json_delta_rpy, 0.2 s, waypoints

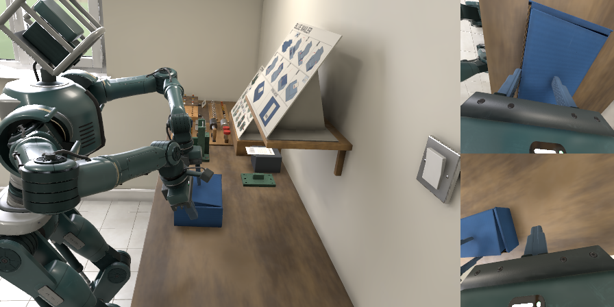R 422 -243 935, 35 16 -92, -11 -97 -21, 0. L 421 19 892, 14 -1 -99, 98 -11 14, 63. Base. Camera 360 -1093 1487, 16 90 -40, 99 -15 7

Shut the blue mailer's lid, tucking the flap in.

{"right": {"position": {"x": 0.2, "y": -0.1, "z": -0.3}}, "left": {"position": {"x": -1.4, "y": -0.1, "z": -10.5}, "rotation": {"roll": 0.5, "pitch": 6.8, "yaw": 0.0}, "grip": 0.55}, "base": {"forward": -0.1, "left": 0.0, "turn_left": 0.0}}
